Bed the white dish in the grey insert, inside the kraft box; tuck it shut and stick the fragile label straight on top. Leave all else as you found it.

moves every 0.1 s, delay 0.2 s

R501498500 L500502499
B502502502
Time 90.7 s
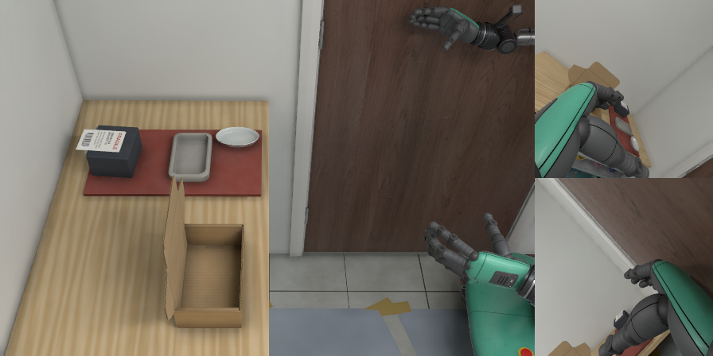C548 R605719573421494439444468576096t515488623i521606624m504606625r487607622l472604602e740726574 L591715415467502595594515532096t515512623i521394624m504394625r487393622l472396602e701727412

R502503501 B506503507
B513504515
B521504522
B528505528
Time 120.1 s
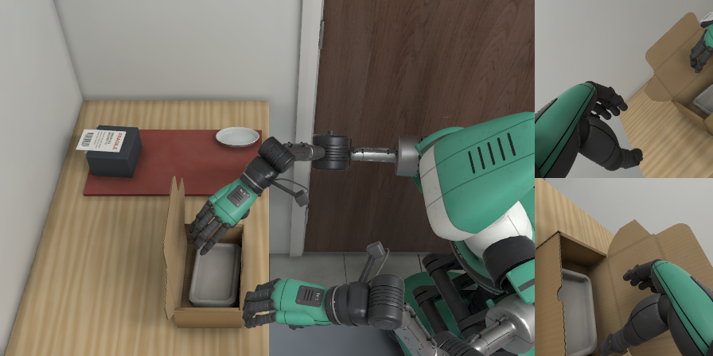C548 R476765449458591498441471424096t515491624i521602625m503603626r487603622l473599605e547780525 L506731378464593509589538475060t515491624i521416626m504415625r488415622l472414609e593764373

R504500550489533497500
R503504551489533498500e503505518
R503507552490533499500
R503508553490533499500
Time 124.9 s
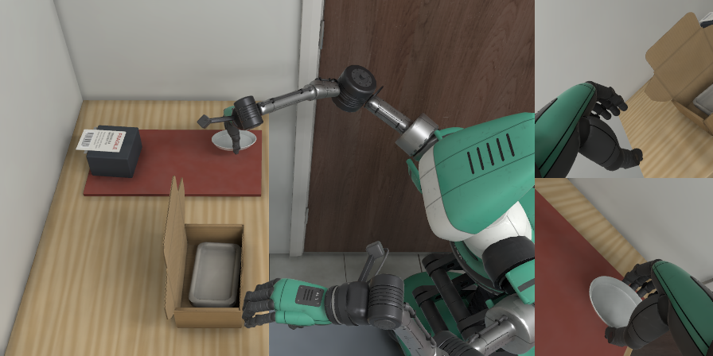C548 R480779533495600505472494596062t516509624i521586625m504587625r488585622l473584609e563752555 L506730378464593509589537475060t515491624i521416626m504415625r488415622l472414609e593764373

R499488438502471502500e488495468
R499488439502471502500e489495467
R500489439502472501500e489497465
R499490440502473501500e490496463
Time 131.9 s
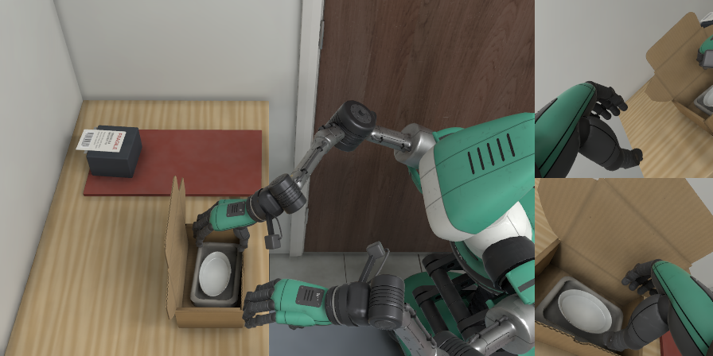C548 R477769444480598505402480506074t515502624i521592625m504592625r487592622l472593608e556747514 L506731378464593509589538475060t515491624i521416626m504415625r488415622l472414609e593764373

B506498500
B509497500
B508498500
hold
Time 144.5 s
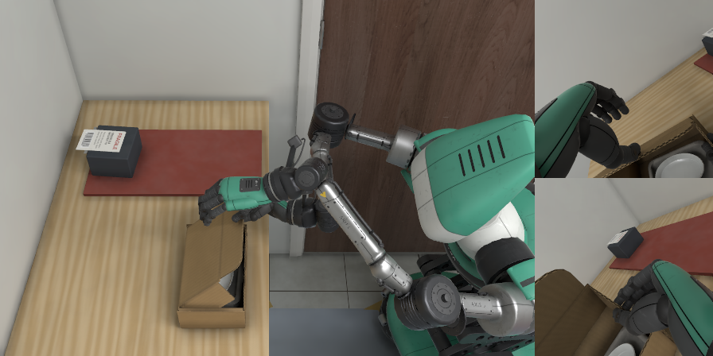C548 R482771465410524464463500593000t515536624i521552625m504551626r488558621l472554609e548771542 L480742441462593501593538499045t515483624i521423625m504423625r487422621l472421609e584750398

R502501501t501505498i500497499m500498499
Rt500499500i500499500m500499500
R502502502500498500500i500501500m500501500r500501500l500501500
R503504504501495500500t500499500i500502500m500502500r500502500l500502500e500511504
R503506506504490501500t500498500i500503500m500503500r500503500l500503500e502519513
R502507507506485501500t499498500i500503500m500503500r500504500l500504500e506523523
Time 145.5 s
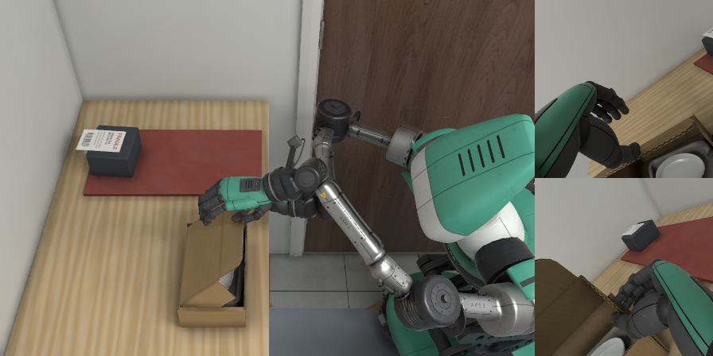C548 R482774467420526446443492582016t515529624i521559625m504559625r488565621l472562609e551778553 L480742441462593501593538499045t515483624i521423625m504423625r487422621l472421609e584750398

R496511504505482504500t500501501r500502500l501506500 L507506501
R497509503504487503500 L511510501
R499505502502493502500t499505500 L515516500500499500500
R499505502501497500500 L516520500t500503500
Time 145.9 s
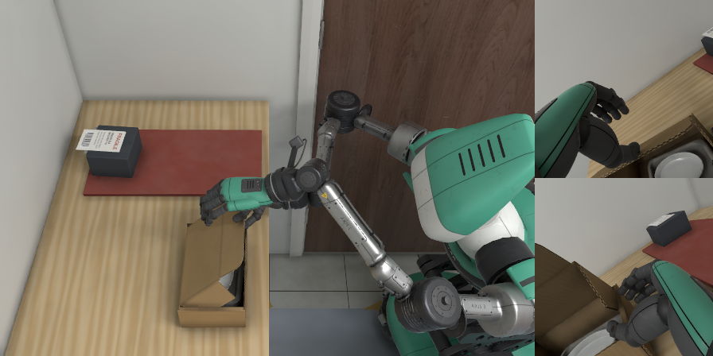C548 R480778467435526429425482563039t517518624i521572625m504572625r488573622l472574609e559781566 L482743442462592501592538499044t515482624i521423625m504423625r487422621l472421609e584751397

Rt495503499 L517524500500500503500t499503501
R500503502t493501500 L517527501500500506500
Rt492501500 L513531501500500510500t499503501e502526475
Rt491502499 L507534502500500512500
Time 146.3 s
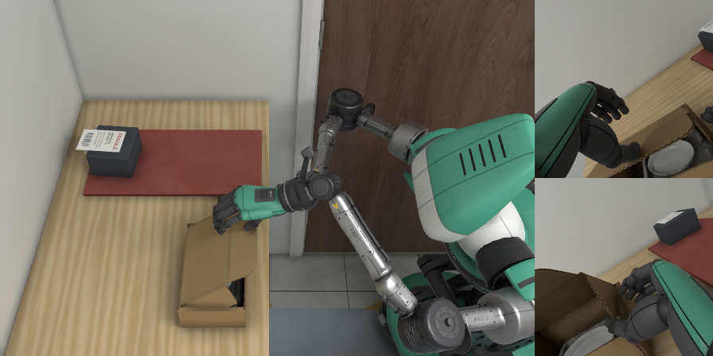C548 R480779467438527427422480559036t520521624i521572625m504573625r488573622l472575609e561782568 L488750441459591500591541500043t516481624i521423625m504423625r487422621l472421609e585756389

L498534502500501510500t499508500
Rt491502499 L490531502500501505500t499509500
Rt491502499 L484525501499501497500t499510500
Rt490502499 L481520501499500489500t499509501
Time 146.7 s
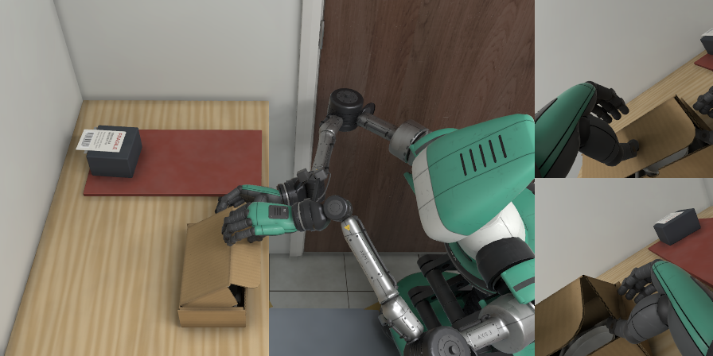C548 R480779467438527427422481559036t518521625i521572625m504573625r488573622l472575609e561782568 L490760441447585500585553500040t515478624i521423625m504423625r487422621l472421609e587764378

Rt490502499 L481514501500499484500
Rt489502499 L484511501500500483500t500502501
L487509501500500486500t501500500
L490507501500500490500t501500500r500502500l500501500
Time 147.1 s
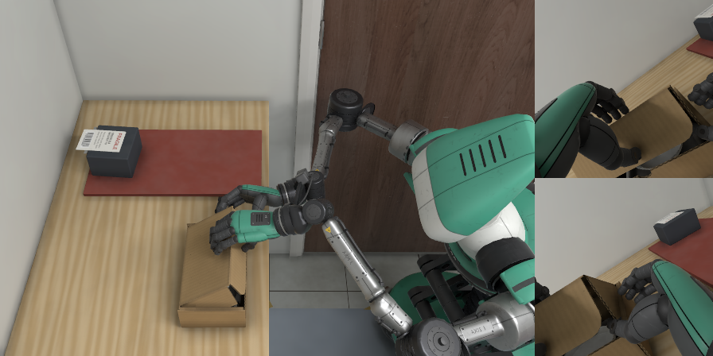C548 R480779467438527427422481559036t517521625i521572625m504573625r488573622l472575609e561782568 L483768441460592500592540500051t514489625i521423625m504423625r487422621l472421609e584765383

Rt489501498 L494506501499500494500t501492499i500503500m500501500r500506500l500505500
Lt501489499
Rt489501498 L499504501500500500500i500503500m500502500
L500504501i500503500r500501500
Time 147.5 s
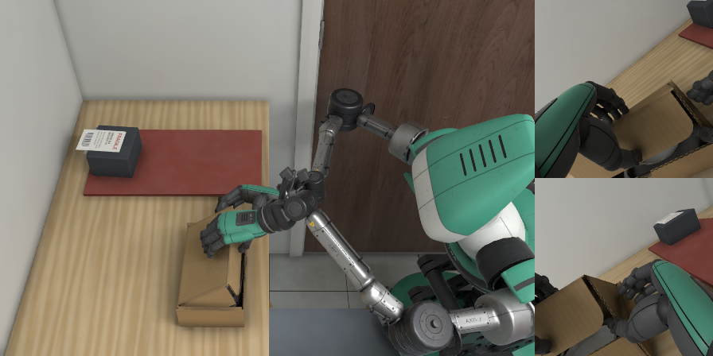C548 R480779467438527427422481559035t516522624i521572625m504573625r488573622l472575609e561782568 L480769441472596500596528499053t514491624i521423625m504423625r487426621l472424609e581763391

Rt489501499 Lt500492500
Rt488500499
R501504504t496500500r499497500l500497500 L499503501500500498500t500496500i500502500m500501500r500501500
R505502504t499504499i500499500m500499500r499495500l500495500 L499502501500500497500t500500499i500500499m500501500r500501500
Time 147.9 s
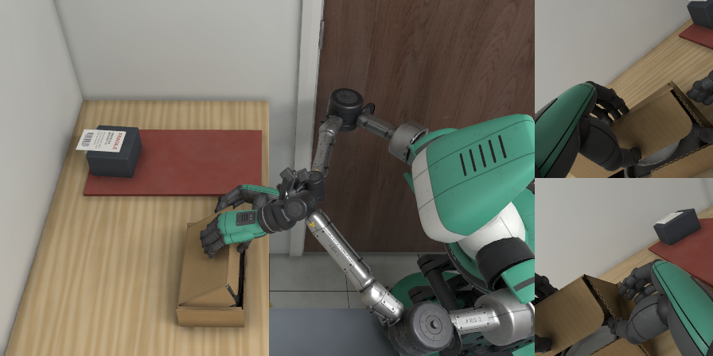C548 R480778467438527427422481559035t516522624i521572625m504573625r488573622l472575609e561782568 L480769441471596500596529499051t514489624i521423625m504423625r487426621l472426609e581763391

R509499509t499509499i500497500m500498500r500496500 Lt500499500i500501500
R511496517500500501500t499512497i500495499m500497499 L501504501500500500500t500498500i500500501
R511494522 L503506500500500504500t501496500l500495500
R508494522t500511497i500496499m500496499r500497500l500497500e509497510 L505511499500500509500t500491500i500503500l500501500
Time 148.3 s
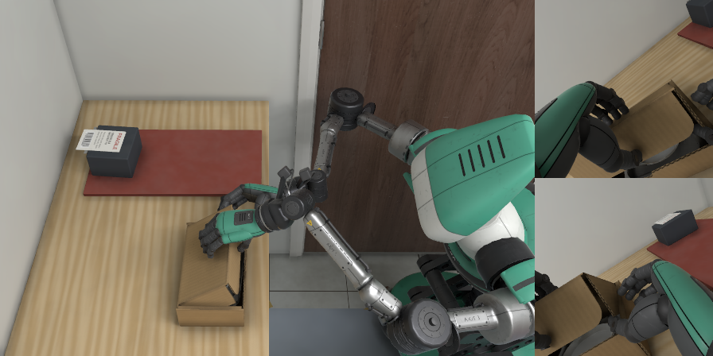C548 R482779469438528427422481559031t517525624i521570625m504571625r487568622l472570609e562782569 L480769442473596500596527499054t515492624i521423625m504423625r487426621l472426609e581762392

R499494520504500500500t500505499i500498500r500502500l500502500 L507515499500500513500t499489500i500505499m500502500l500501500e503519481
R484492522512500498500t499490503i500503502m500500501 L508519499500500516500m500503500l500503500e505521478
R468490524520500497500r500503500 L507516500
R456489524525500496500i500503501 L504509500500500495500t499494500i500503500m500502500
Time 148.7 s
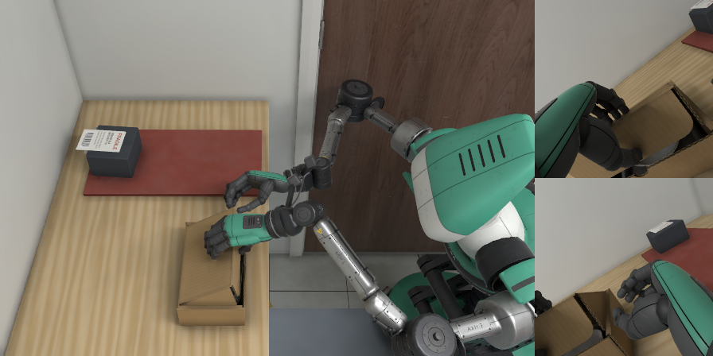C548 R484776477437530428422478559016t516536622i521566624m504567624r488568622l473570609e568780575 L481772441460591500591540499051t515489624i521423626m504423625r487426622l472426609e582766386

R450490523528501496500 L502503500500499483500t499496500
R448493524529501495500 L502501500500499479500t499498500i500502500
R450497524529501495500 L503503500500499479500i500501500
R452501525529500496500e473485464 L503505500500500479500t501498500
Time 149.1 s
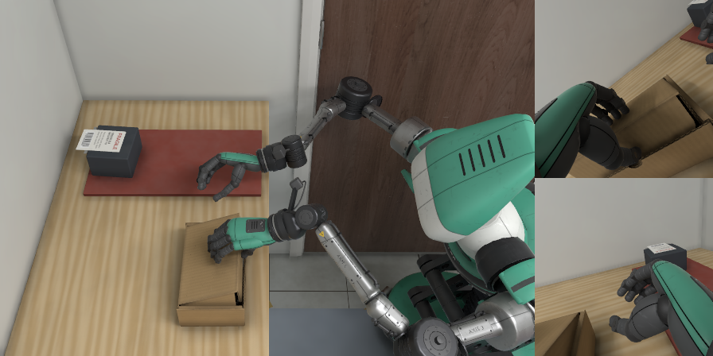C548 R466773487440557444421464549030t515525625i521569625m504569625r488570622l473572609e567776573 L483774441466594500594534500051t514488625i521423626m504422626r487426622l472426609e583766384

R454505527528500496500e474486462 L504508500500500480500m500502500
R455508529527501496500e474490459 L505510500500500482500t501499500i500499500m500500499r500494500l500493500
R456511529527501496500e473493455 L505511500500500487500e494497534
R457513529527501497500e473495449 L505515501t500499500i500499500e495502520
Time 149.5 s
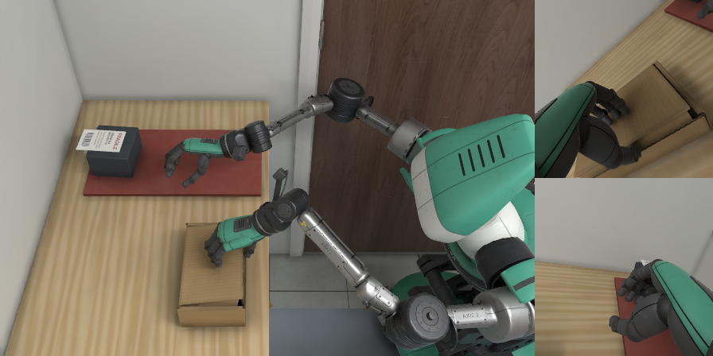C548 R446774499445578471417454532030t515524625i521570625m504569625r488570622l473572609e560770564 L484776441493600500600507500049t515486625i521423626m504421626r487427622l472426609e580762394

R462512526524501497500 L505518500i500501500m500503500
R470513520519501497500 L505519500500500497500
R481510513513501498500 L505513499i500504500m500506501
R492507506 L505502496500500496500m500507501
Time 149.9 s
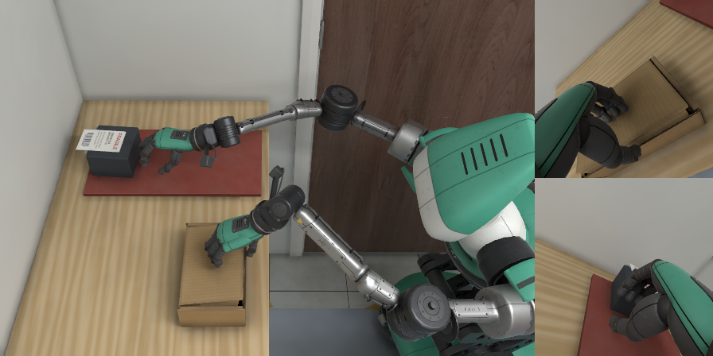C548 R430777511450586500415450517030t515524625i521570625m504569625r488570622l473572609e553766552 L486776441498600501600502499053t515485625i521418625m504417625r487421622l472419609e580759398

L503493489504504500500i500506500m500509501
L498486478511510508500i499506500
L493482470518515517500i500501500m500502500
L490484465523518521500i500499500m500498500
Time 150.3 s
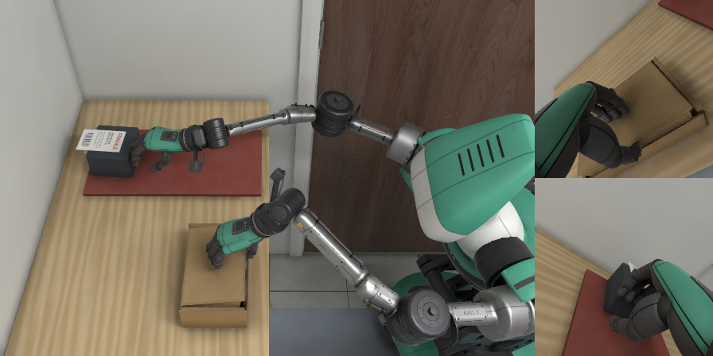C548 R426780514451587507414451513030t515524625i521570625m504569625r488570622l473572609e551766547 L486775440499600502600501498048t515485625i521422625m504422626r487421622l472419609e581760395

L488487464525520523500i500498500m500497500
L486489463525520524500
L487490464523518524500i500499500
L488492467521516521500
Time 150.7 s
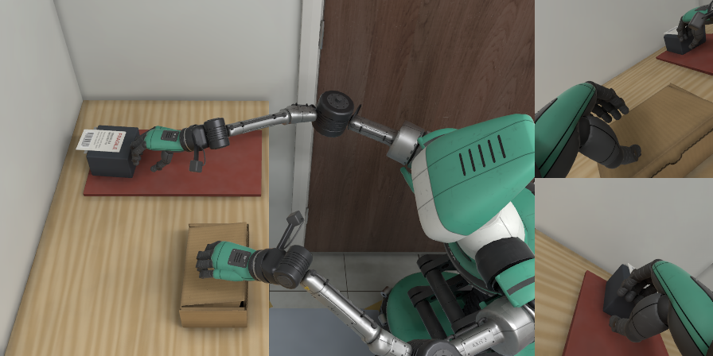C548 R426779513451587507414450513030t515524625i521570625m504569625r488570622l473572609e551766547 L481768428477592533593531479048t515485625i521422625m504423626r487421622l472419609e585772377

L492495476516512516500
L497499490509506508500
hold
hold
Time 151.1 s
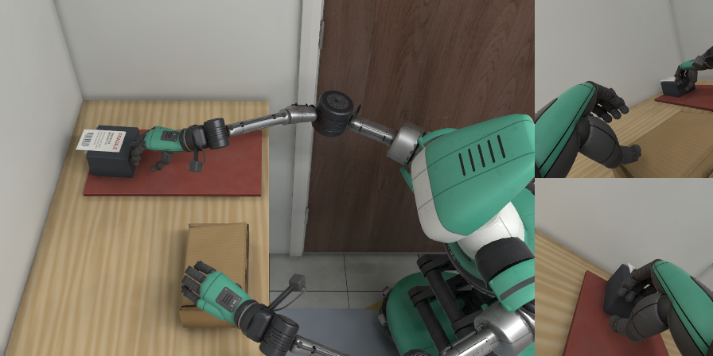C548 R426779513451587507414450513030t515524625i521570625m504569625r488570622l473572609e551766547 L474763415465568565572563473048t515485625i521422625m504422626r487421622l472419609e585784376

hold
hold
hold
R503502501
R503502501 L505500501500500501500
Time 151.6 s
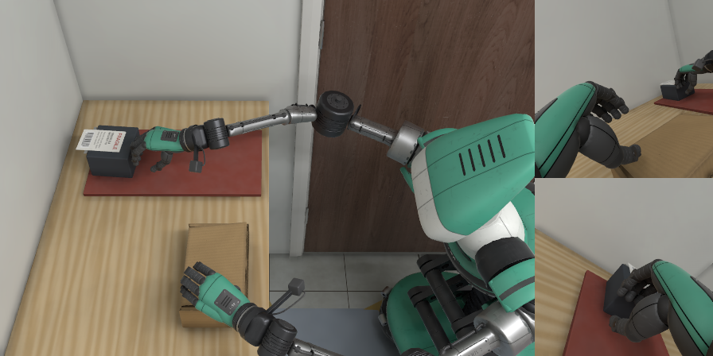C548 R426779513451587507414450513030t515524625i521570625m504569625r488570622l473572609e551766547 L474763416465567565572564473048t515485625i521422625m504422626r487421622l472419609e585785377

hold
R504502501
hold
hold
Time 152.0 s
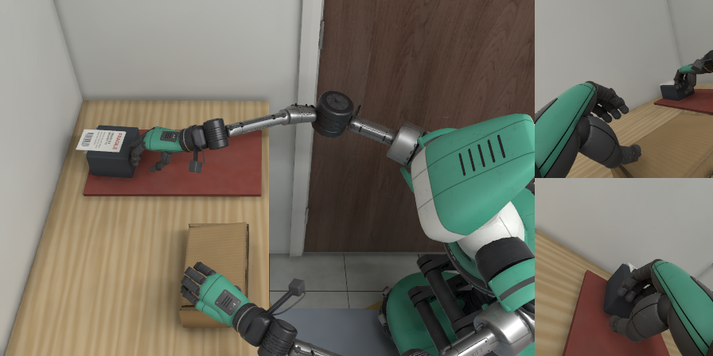C548 R426780513451587507414450513030t515524625i521570625m504569625r488570622l473572609e551766546 L474763416465567566572564473048t515485625i521422625m504422626r487421622l472419609e585786377

L506500504500498500500t500494500i500506500m500506500r500506500l500505500
L508502509500497500500t500488500i500511500m500512500r500511500l500511500
L512504514500496500500t500488500i500512500m500513500r500512500l500512500
L514506518500495500500t500488500i500512500m500512500r500512500l500512500e502509498
L516506520500494501500t500495500i500506500m500506500r500505500l500505500e504508495
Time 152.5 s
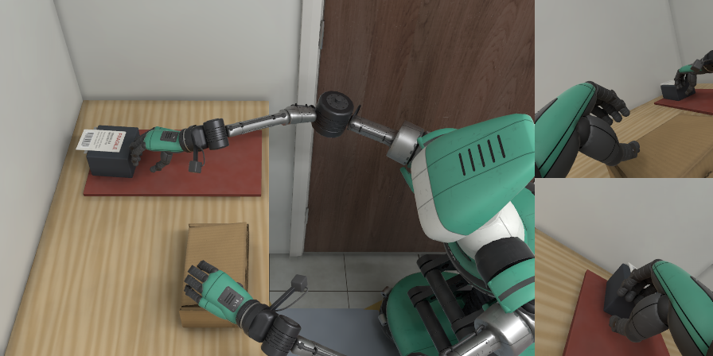C548 R426780514451587507414450513030t515524625i521570625m504569625r488570622l473572609e551766546 L475764418463567565573564475033t515478625i521429626m504430626r487428622l472427609e586787375

L516506521500494501500t500495500i500505500m500504500r500505500l500505500
L516505521501495501500t500497499m500502499
L515507521501495500500t501493498i500505499m500503499
L513508520t500498500i500501500m500500499
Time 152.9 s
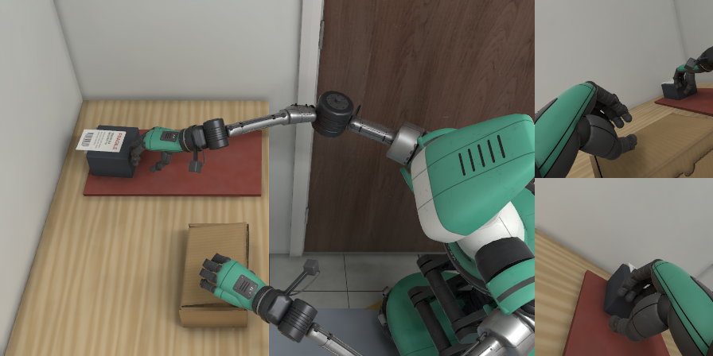C548 R426779514451587507414450513030t515524625i521570625m504569625r488570622l473572609e551766546 L480766425458567561574565481016t515470625i521438626m504439626r487437622l472435609e591791369

L511507517500498500500m500499500
L509506513
L507505509i500499500
hold
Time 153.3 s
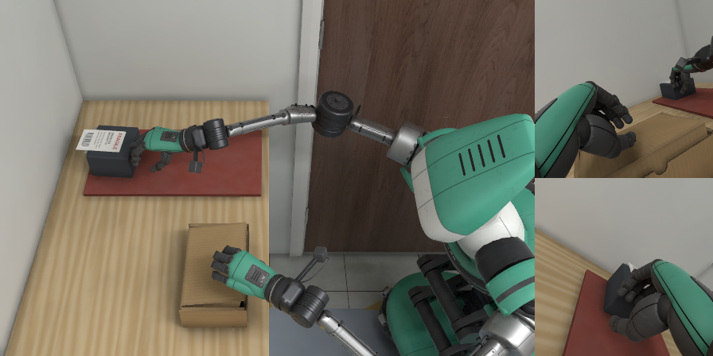C548 R426780514451587507414450513030t515524625i521570625m504569625r488570622l473572609e551766546 L484769432455566560575565484011t515466624i521440625m504440625r487439622l472437609e593793367

L503501503
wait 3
L502501501
L502502501
L503503501
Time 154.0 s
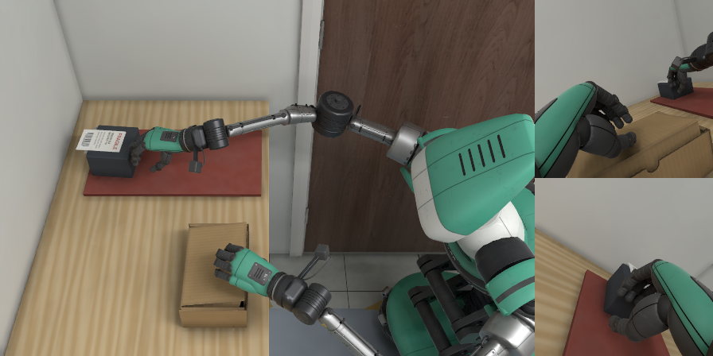C548 R426780514451587507414450513030t515524625i521570625m504569625r488570622l473572609e551766546 L485770434455566560575565485013t515467625i521439625m504439625r487439622l472437609e594794366

L503505501
L503506501
L503506501
L503506501
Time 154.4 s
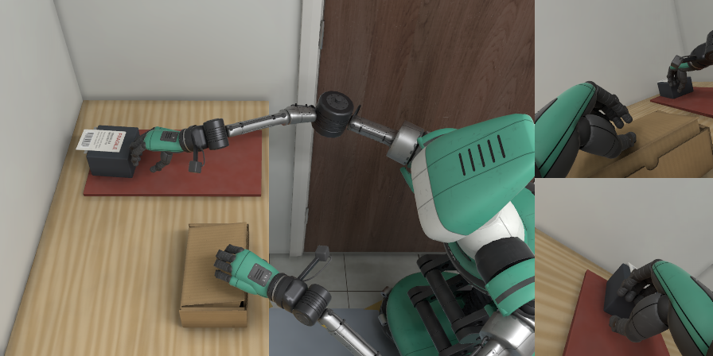C548 R426780514451587507414450513030t515524625i521570625m504569625r488570622l473572609e551766546 L485771434455566560575565485013t515467625i521439625m504439625r487439622l472437609e594794366

L503506502
L502508502t499503500
L502509502
L501510502t498507501
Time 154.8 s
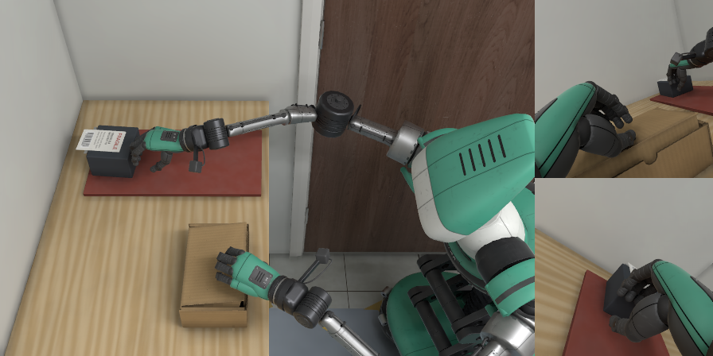C548 R426779514451587507414450513030t515524625i521570625m504569625r488570622l473572609e551766546 L485773433455566560575565485009t516464624i521439625m504439625r487439622l472437609e595795366

L501510502t497510502
L501511502499500499500t497512503
L501513503t496515503
L501502501500500500500t495517504
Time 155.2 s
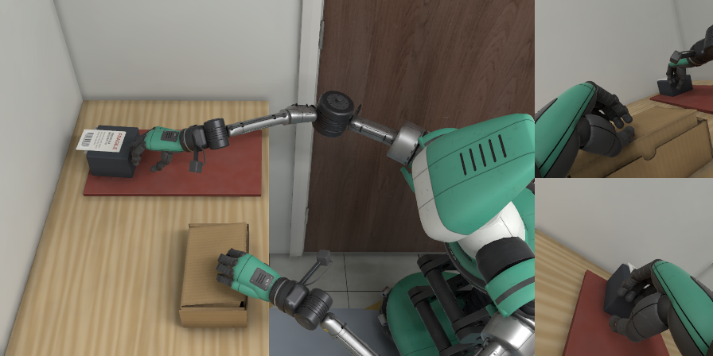C548 R426779514451587507414450513030t515524625i521570625m504569625r488570622l473572609e551766546 L486774433454566560574565485005t517459622i521439625m504439625r487439622l472437609e595797366

L500501502500500499500t495520505
R503502501 Lt494522505
Lt495520504
Lt495520503
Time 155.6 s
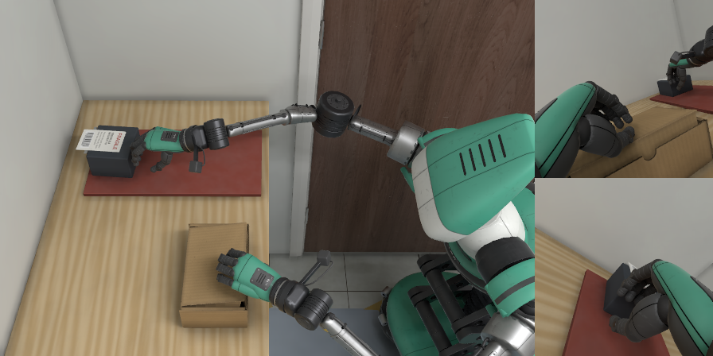C548 R426780514451587507414450513030t515524625i521570625m504569625r488570622l473572609e551766546 L486774433454566560574565485007t517461623i521439625m504439625r487439622l472437609e595796366

Lt495521503
Lt495521503
R505502499499500500500 L501504502499500499500t494522503
R509502497497500501500 L500500502t494523503
R513501495495500501500 L502498498500500499500t494523502
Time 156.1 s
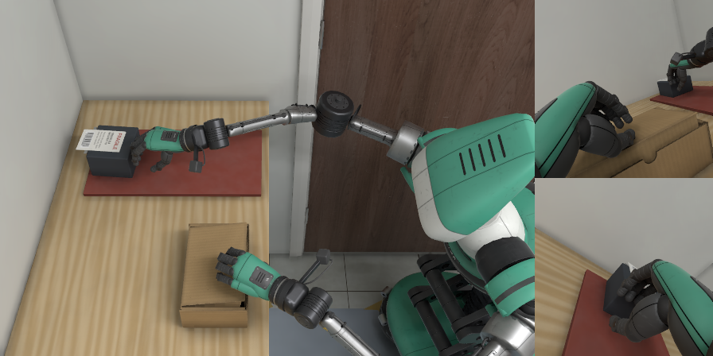C548 R426780514451587507414450513030t515524625i521570625m504569625r488570622l473572609e551766546 L485773433454566560574565485009t516463624i521439625m504439625r487439622l472437609e595796366

R515501494493499501500 L504497490502499499500
R523500487488499503500 L505499474509496499500
R536501478481499504500 L504502456519491499500t496513500
R546500471475498505500 L504506445526488498500t496509500
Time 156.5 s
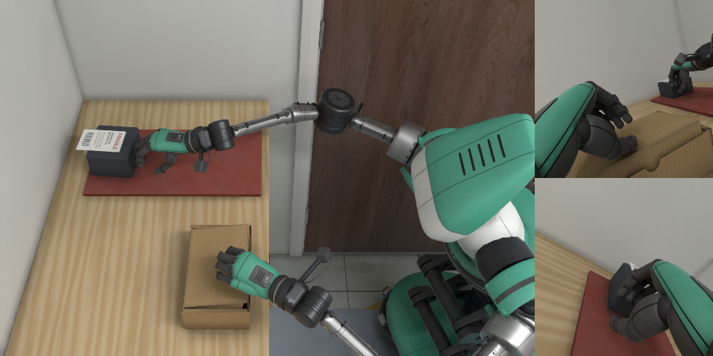C548 R429780512449586502415450516030t515524625i521570625m504569625r488570622l473572609e552767551 L486771432455566560575565486019t514473625i521439625m504439625r487439622l472437609e595795366

R550501468473498506500e509515519 L504508443528488498500t496505500
R552503469473498506500e509514516 L503511450527489498500t496502500e517523496
R553505470473497505500e508514513 L503515460525489499500t495500500
R555506471472497505500 L502520472521490499500t494499500
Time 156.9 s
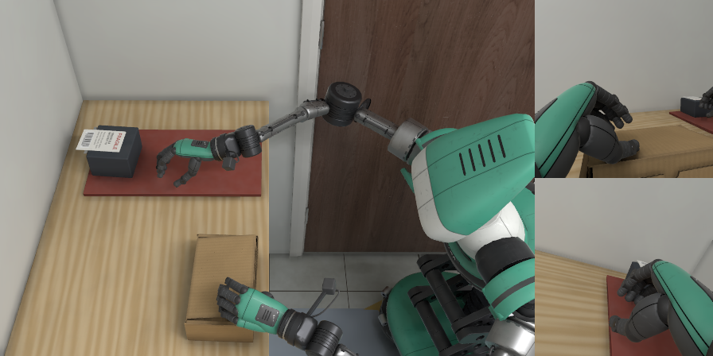C548 R445779500442578475419449530030t515524625i521570625m504569625r488570622l473572609e559772563 L486771413447546571576563516024t515478626i521439625m504439625r487439622l472437609e604804359

R556510472472497505500 L502527485518492499500t494499500
R554513472473498505500 L500533494515494498500t491500500
R550514473475498505500 L498538499513495498500t488503500
R538514475482498504500 L497541504509496498500t482506500e497526519
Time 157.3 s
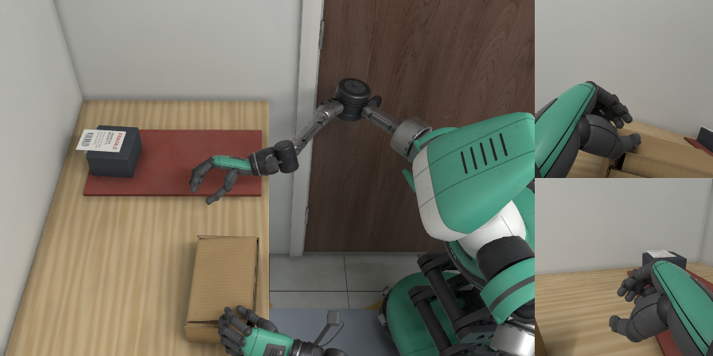C548 R466779487437557448422456545030t515524625i521570625m504569625r488570622l473572609e566777573 L486774401437524574572553544016t522470625i521439625m504439625r487439622l472437609e611813359

R521515479490499501500e487509488 L496543509505498498500t477510501e497518515
R507513482496499500500e483505483 L495541512t472516502
R502506487 L496527514t467522504
R500504492 L495525514t462526505
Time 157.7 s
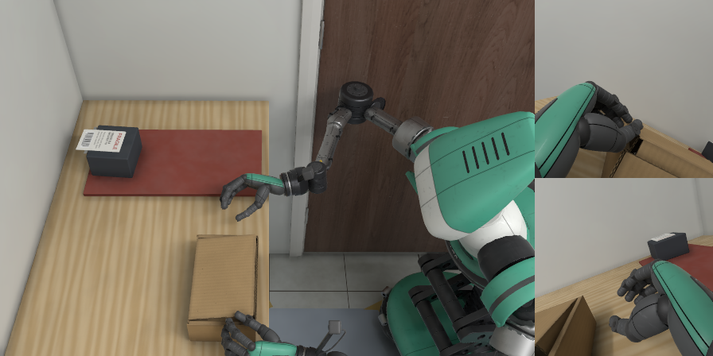C548 R482783477435538434424464554030t515524625i521570625m504569625r488570622l473572609e568783575 L487781400432514572569545556000t535455620i521439625m504439625r487439622l472437609e613825366

R498503494 L495524514t459530505
R497503497 L494525514t458533504
R497503499 L494526514t458536504m501502500
Lt461540504m501503500
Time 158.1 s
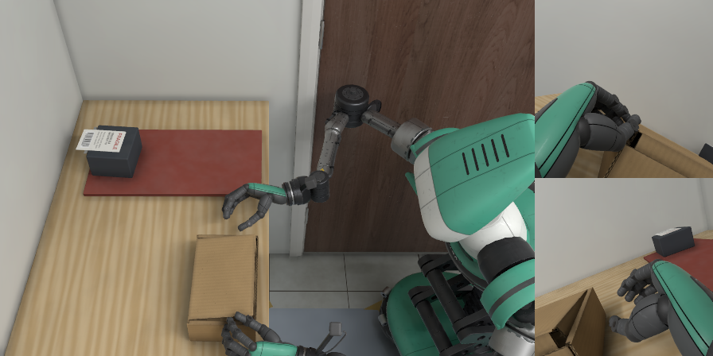C548 R483784472436537433424465554030t515524625i521570625m504569625r488570622l473572609e565783572 L487781401432512573569546557000t533450618i521439625m504437625r487439622l472437609e613826368

Lt456540503
Lt460542503
Lt456543502m500502499
Lt459544503
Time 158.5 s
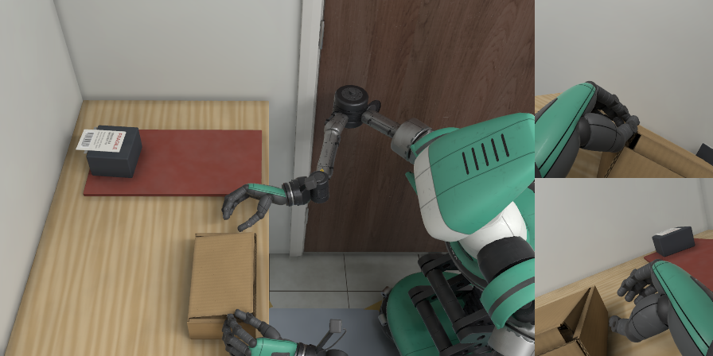C548 R483784472436537433424465554030t515524625i521570625m504569625r488570622l473572609e565783572 L487781402433511573569546556000t531451618i521439625m504439626r487439622l472437609e612827369

Lt459545503
Lt459544502m499501499
hold
R495504501 Lt459544502
hold
R495504501
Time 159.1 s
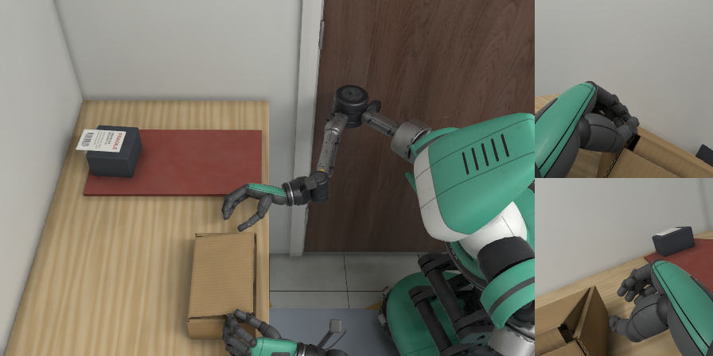C548 R483784472436537433424465554030t515524625i521570625m504569625r488570622l473572609e565783572 L487780402433511573568546556000t530452619i521439625m504440625r487439622l472437609e612827369

Lm500500501
hold
Lm501500501
L495525508
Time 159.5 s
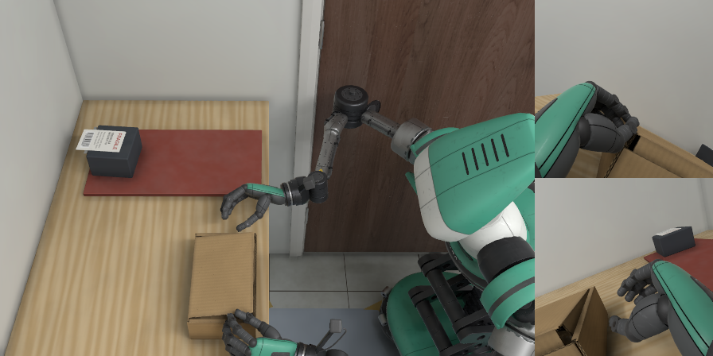C548 R482784472436537433424465554030t515524625i521570625m504569625r488570622l473572609e565783572 L487780402433511573568546556000t530452619i521439625m504440625r487439622l472437609e612827369

L498515505
L500506503t459544502
L500502502t459542501
L500503500t462539499
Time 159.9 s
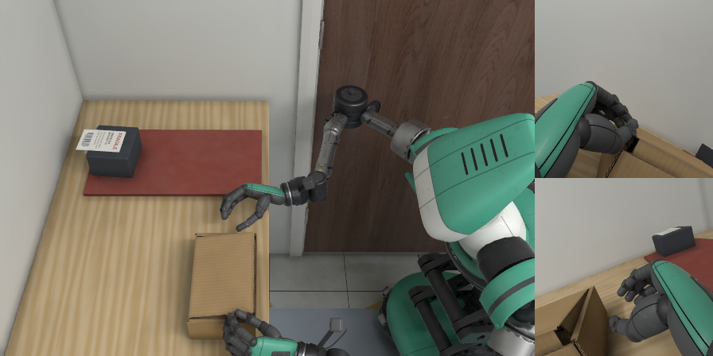C548 R482785473436537433424465554030t515524625i521570625m504569625r488570622l473572609e565783572 L487779402433512573569546556001t526455620i521439625m504440626r487439622l472437609e612826368

R500502500 L501506495
L502509490t471534497
L504508484t475525494
R502500499t500499500 L506498484t514490503
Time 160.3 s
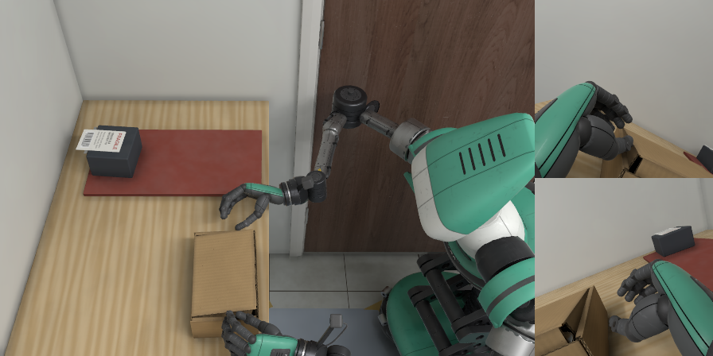C548 R482785473436537433424465554030t515524625i521570625m504569625r488570622l473572609e565783572 L487775401433513573569545556015t509469625i521439625m504440626r487439622l472437609e611824367

R504500499 L507506489t525479505
R507502497 L506517495t525477504
R509503495500500499500 L505526501t513485500
R510503494 L504525504
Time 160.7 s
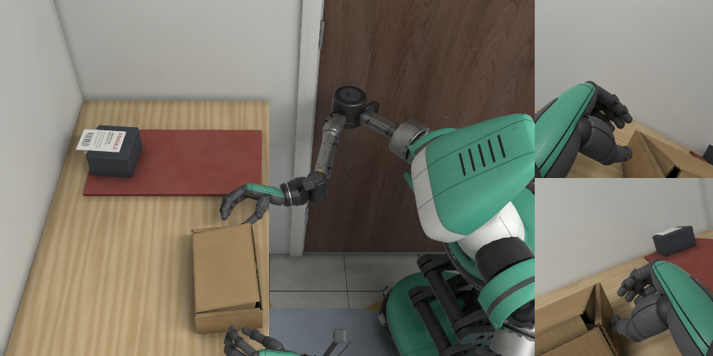C548 R482784472436537433424465554029t515525624i521570625m504569625r488570622l473572609e565783572 L489778393433515572570545556024t506479626i521439625m504440626r487439622l472437609e615821362

R508502495t500498500 L503520507t502497499
R506502496 L503513507
hold
hold
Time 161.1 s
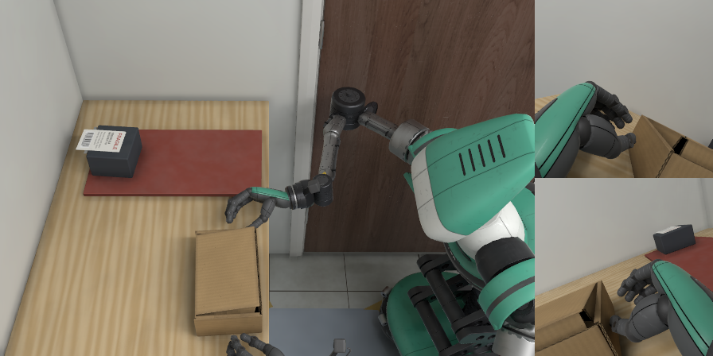C548 R485785470436537433423465554030t515525624i521570625m504569625r488570622l473572609e564783571 L489786393433515572570545556013t514468625i521439625m504440626r487439622l472437609e619824361

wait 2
R501502501
R503502501 L502502504
R504501501 L502503504
hold
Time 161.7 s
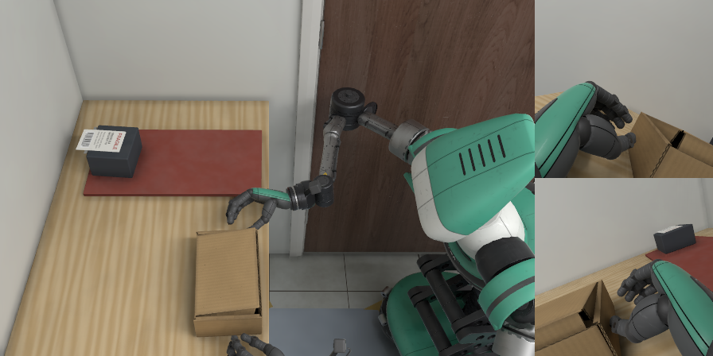C548 R486785469436538433423465554030t515524624i521570625m504569625r488570622l473572609e563783570 L489787394433515572570545556013t515468624i521439625m504440626r487439622l472437609e619824362

hold
hold
L504500507500499500500
L506499509500498500500
Rt501499501 L509498513501498500500
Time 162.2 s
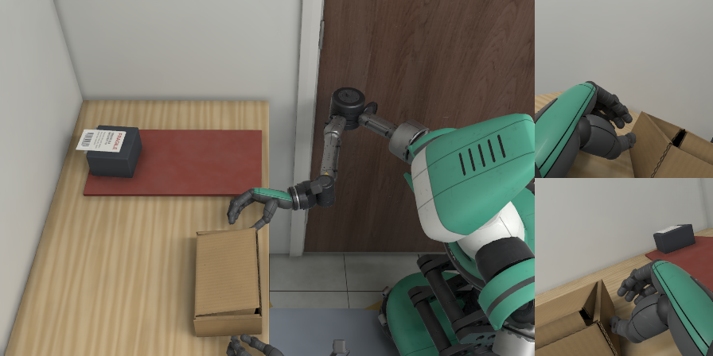C548 R487785469436538433423465554030t515524624i521570625m504569625r488570622l473572609e564783570 L489788394433515572570545556013t515468624i521439625m504440626r487439622l472437609e619824362

L510497512501497501500
R502500500500499500500 L509498512501497501500
R502500499500498500500 L506499511500497500500
R502499498500497500500 L504500509
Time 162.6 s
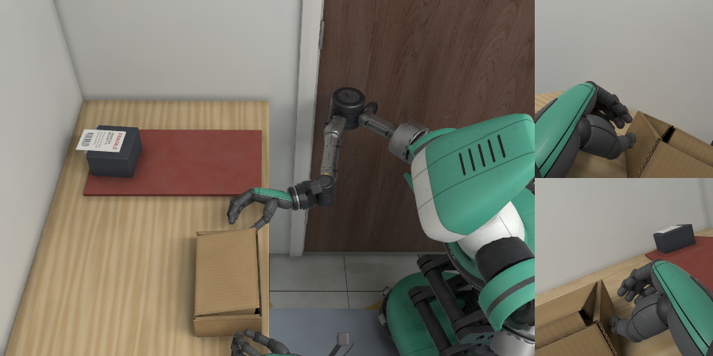C548 R487785469436538433423465554030t515524625i521570625m504569625r488570622l473572609e564783570 L492787397430514570568545558013t515468624i521439625m504440626r487439622l472437609e619831368

R501499498500497500500t501500500 L502500507500500500500
R501500499500497500500
Rt502498500 Lt502503501
Rt503497500
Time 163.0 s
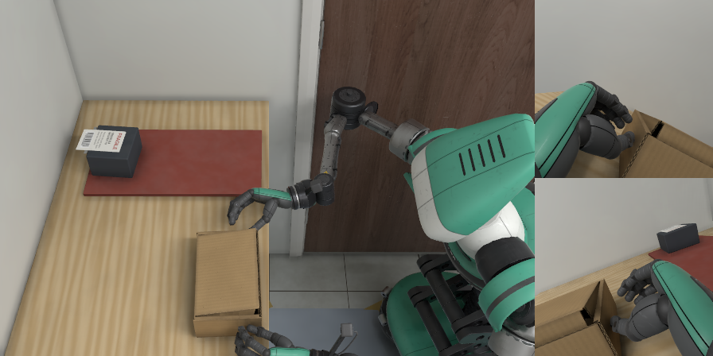C548 R487785469438538431422465551030t514525625i521570625m504569625r488570622l473572609e564783571 L493787399428515568566545560011t514466624i521439625m504440626r487439622l472437609e619835373

R502500500 L502500503t503504501
Rt504497500
Rt504496500 Lt504505502
hold
Rt505496501
